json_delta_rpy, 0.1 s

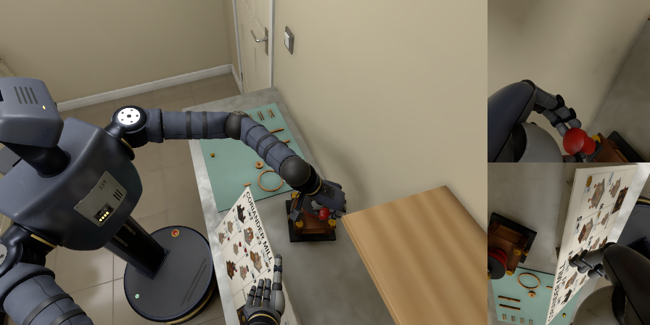R 624 8 374, -24 94 -24, 1 -25 -97, 96, tips 15 -12 123, 21 106 124, 4 106 125, -13 107 122, -28 104 102. L 691 251 267, -1 10 -100, -98 -18 -1, 24, tips 15 -24 125, 24 -63 126, 6 -63 125, -10 -43 56, -22 -42 51. Base. Camera 660 -136 1019, -29 50 -82, 91 41 -7

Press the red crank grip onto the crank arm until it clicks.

{"left": {"position": {"x": 0.3, "y": 0.0, "z": -2.2}, "grip": 0.09}}
